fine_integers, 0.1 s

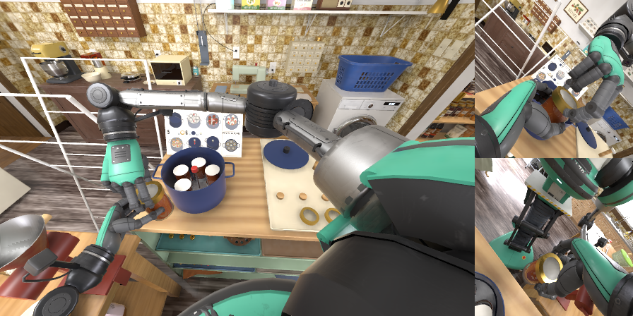R 391 26 267, 1 3 -100, -97 24 0, 61, tips 14 8 125, 24 84 125, 6 84 125, -10 40 62, -21 39 56. L 391 24 224, 14 -98 -13, -99 -14 0, 56, tips 14 -12 124, 20 -83 125, 4 -84 126, -13 -83 122, -28 -78 109. Base. Head -32 42. Camera 77 -43 601, 62 -39 -68, -52 -85 1
39089,2579,26683,-19251,24491,270,6115,1433,775,12455,2413,8404,12544,631,8376,12504,-969,3991,6177,-2066,3911,5559,39055,2438,22367,14124,-12266,12502,5623,1449,-1201,12430,2046,-8282,12529,358,-8367,12556,-1280,-8308,12187,-2802,-7796,10897,0,0,0,-5501,7388

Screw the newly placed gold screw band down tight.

39066,2598,26649,-15485,27013,212,4646,1788,4330,11754,2208,6370,12284,617,6525,12105,-969,3991,5884,-1995,3905,5434,39024,2379,22428,14128,-12277,12501,4137,1739,-5616,11063,2046,-5799,12108,403,-6758,12248,-1250,-7628,12079,-2778,-7709,10902,-5,-4,0,-5496,7381
